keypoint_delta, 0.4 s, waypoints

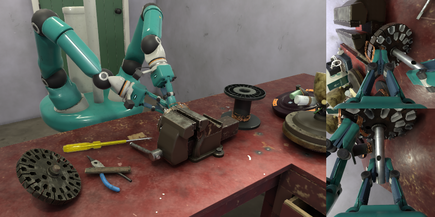R 8 385 861, 90 43 -3, -43 90 2, 16. L 35 347 798, 32 72 -62, -42 70 58, 0. Camera 467, 1 41 91, 100 -1 0

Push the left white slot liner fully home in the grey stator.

R500500501493515500506487499 L497498508497504503502498498
